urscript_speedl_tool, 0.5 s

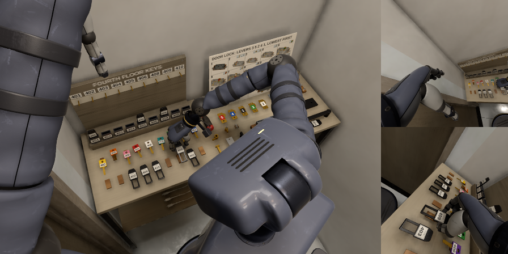R -38 1000 548, 4 100 -7, -93 1 -38, 16, tips 16 24 124, 15 67 126, 6 44 68, -10 40 60, -21 40 55. L -175 300 339, 0 100 0, 73 0 -69, 96, tips 15 12 123, 21 -106 124, 4 -106 125, -13 -107 122, -28 -104 102. Base. Camera 1061, 1 84 55, 100 -1 0

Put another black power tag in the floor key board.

speedl(in_tool([-0.085, -0.031, -0.072, 0.00, -0.82, 0.01]), a=5) # right
rq_move(251) # right
set_thumb([0.000, 0.000, 0.000]) # right
set_index([0.000, 0.000, 0.000]) # right
set_middle([0.000, 0.000, -0.006]) # right
set_ring([0.000, 0.002, -0.005]) # right
set_little([-0.002, 0.002, -0.006]) # right
speedl(in_tool([0.000, 0.000, 0.000, 0.00, 0.00, 0.00]), a=5) # left
rq_move(0) # left
set_thumb([0.000, 0.000, 0.000]) # left
set_index([0.000, 0.000, 0.000]) # left
set_middle([0.000, 0.000, 0.000]) # left
set_ring([0.000, 0.000, 0.000]) # left
set_little([0.000, 0.000, 0.000]) # left
set_base([0.000, 0.000, 0.000])
